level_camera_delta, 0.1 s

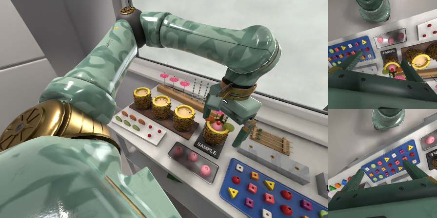R 352 318 -15, 0 100 1, -62 -1 78, 110. L 166 292 239, 1 100 -3, -44 4 90, 110. Base. Head 52 42. Camera 569, 0 68 74, 100 0 0

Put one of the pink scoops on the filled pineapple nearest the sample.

R500500500 L482523520498529497500 B500500500 E499500
